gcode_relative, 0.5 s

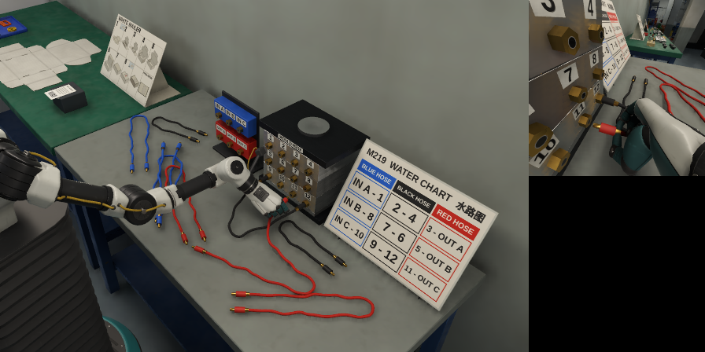R 629 -527 884, 50 -11 -86, -21 -98 0, 0, tips 16 36 105, 19 55 107, 6 45 63, -10 43 56, -22 42 51. Base. Camera -372 -1195 2010, 62 46 -64, 60 -80 1

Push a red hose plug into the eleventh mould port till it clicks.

G91 G1 X5.5 Y-3.5 Z-0.7
